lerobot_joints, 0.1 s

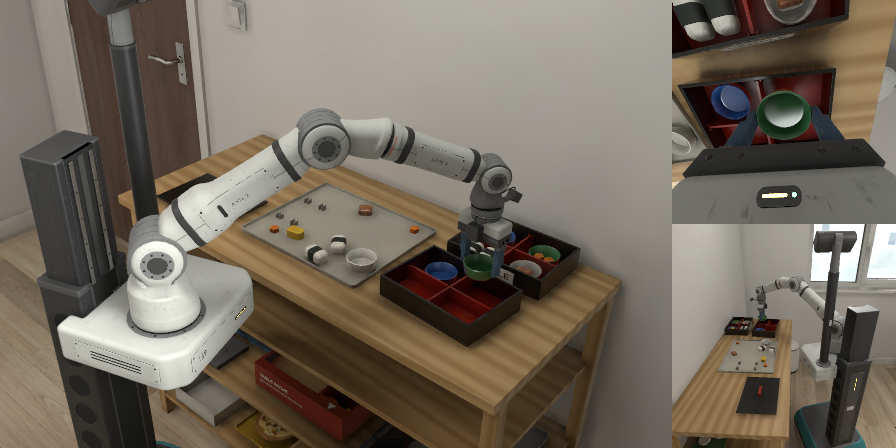R joints -34 52 61 0 67 -32, 634 387 110, 0 -1 -100, 91 -41 0, 75. Torso joints 516. Base. Camera 911 -1049 1073, -34 78 -52, 92 40 0
{"j1.pos": -34.1, "j2.pos": 51.9, "j3.pos": 61.1, "j4.pos": -0.3, "j5.pos": 67.4, "j6.pos": -31.6, "grip.pos": 68, "t1.pos": 516.0, "forward.pos": 0.0, "left.pos": 0.0, "turn_left.pos": 0.0}

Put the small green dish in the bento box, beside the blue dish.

{"j1.pos": -32.9, "j2.pos": 53.7, "j3.pos": 59.3, "j4.pos": -0.4, "j5.pos": 66.8, "j6.pos": -33.2, "grip.pos": 66, "t1.pos": 516.1, "forward.pos": 0.1, "left.pos": 0.0, "turn_left.pos": 0.0}
